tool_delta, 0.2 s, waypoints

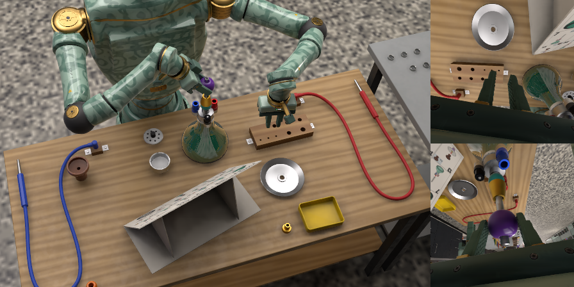R 8 1374 1114, 57 80 20, -34 1 94, 49. L 230 1467 1039, 0 100 0, -99 0 -12, 22. Base. Camera 1719, 3 84 55, 100 -3 0

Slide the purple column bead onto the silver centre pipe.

R513501516500500500495 L500500500 B500500500
